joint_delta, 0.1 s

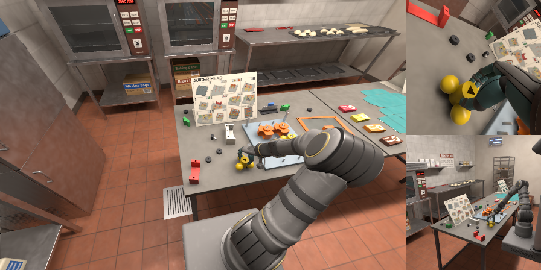R joints 69 29 33 122 46 28 -111, 411 -152 56, 0 0 -100, 87 49 1, 33, tips 13 16 104, 18 61 105, 3 62 106. Torso joints 590. Base. Head -12 47. Camera 18 142 712, 67 -14 -73, -20 -98 0

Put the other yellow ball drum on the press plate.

R498460498501493531529484t501514497i500490498m500494499 B500500500
